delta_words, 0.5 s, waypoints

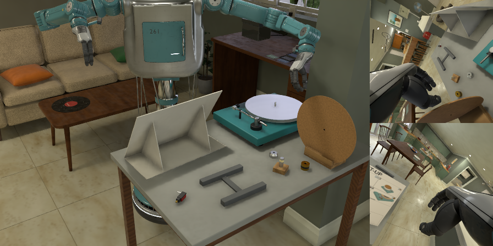R -381 474 1406, 5 98 -17, 29 -18 -94, 44, tips 15 17 124, 21 77 125, 4 77 125. L 472 600 1418, 25 92 -30, 75 1 67, 24, tips 15 -28 125, 21 -66 125, 4 -66 125. Base. Camera 904, -1 47 88, 100 1 0

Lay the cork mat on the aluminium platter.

R right 0 tipaway 0 open 1t500500500i500501500m500500500 L right 30 up 8 near 4 tipnear 6 cw 8 tipright 7 open 1t500500500i500500500m500500500 B500500500
